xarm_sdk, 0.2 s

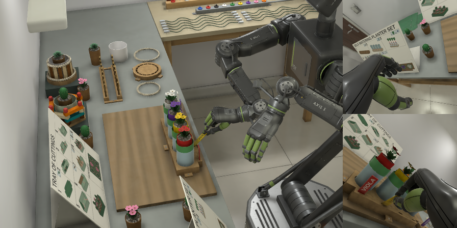R 491 94 116, 59 -19 -78, 79 -8 61, 0, tips 15 40 124, 16 54 126, 7 44 64, -10 42 58, -22 41 52. L 410 402 264, 0 0 -100, -86 -50 0, 66, tips 15 -6 125, 21 -87 126, 4 -88 126, -12 -88 122, -27 -89 109. Base. Camera 873 1548 1301, -14 -80 -59, -98 20 -4
right.set_servo_cartesian([491.2, 93.6, 116.5, 141.9, 6.1, 79.5])
right.set_gripper_position(0)
right.move_thumb(14.7, 40.4, 124.5)
right.move_index(16.2, 53.8, 126.0)
right.move_middle(6.7, 44.3, 64.4)
right.move_ring(-10.4, 41.6, 57.6)
right.move_little(-21.7, 41.2, 52.0)
left.set_servo_cartesian([409.9, 401.9, 263.8, -179.8, -0.1, -59.8])
left.set_gripper_position(588)
left.move_thumb(15.3, -6.0, 124.5)
left.move_index(21.2, -87.2, 125.8)
left.move_middle(3.6, -87.7, 125.8)
left.move_ring(-12.4, -88.0, 122.0)
left.move_little(-27.4, -89.3, 109.2)
base.move(0.0, 0.0, 0.0)

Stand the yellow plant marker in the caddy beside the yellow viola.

right.set_servo_cartesian([491.1, 93.9, 114.7, 141.9, 6.1, 79.5])
right.move_thumb(15.5, 47.9, 121.8)
right.move_index(17.4, 45.9, 123.0)
right.move_ring(-10.6, 41.7, 57.5)
right.move_little(-21.1, 40.3, 52.5)
left.set_servo_cartesian([410.1, 401.5, 264.6, -179.7, -0.1, -59.8])
left.move_thumb(15.3, -5.2, 124.5)
left.move_index(21.2, -87.1, 125.8)
left.move_middle(3.6, -87.8, 125.8)
left.move_ring(-12.4, -88.2, 122.0)
left.move_little(-27.3, -89.3, 109.2)
